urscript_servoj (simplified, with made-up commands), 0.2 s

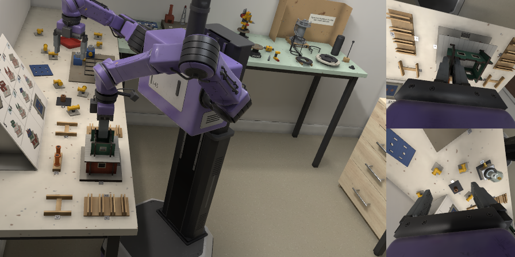R joints 120 117 86 136 -15 -157 47, 270 -438 177, 0 0 -100, -67 74 0, 94. L joints 136 12 56 116 -35 -66 69, 363 3 105, 0 0 -100, 47 88 0, 15. Torso joints 675. Base. Camera 949 954 863, -61 -59 -53, -76 62 19
right: servoj([2.1026, 2.0413, 1.5034, 2.3671, -0.2549, -2.7353, 0.8130])
right: rq_move(0)
left: servoj([2.3659, 0.2057, 0.9737, 2.0303, -0.6039, -1.1534, 1.2053])
left: rq_move(214)
set_torso([0.675])
set_base([0.000, 0.000, 0.0000])

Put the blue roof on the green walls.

right: servoj([2.1115, 2.0569, 1.4848, 2.3317, -0.2844, -2.7423, 0.7193])
left: servoj([2.3890, 0.2215, 0.9888, 2.0278, -0.5667, -1.1874, 1.2001])
set_base([0.000, 0.000, 0.0002])
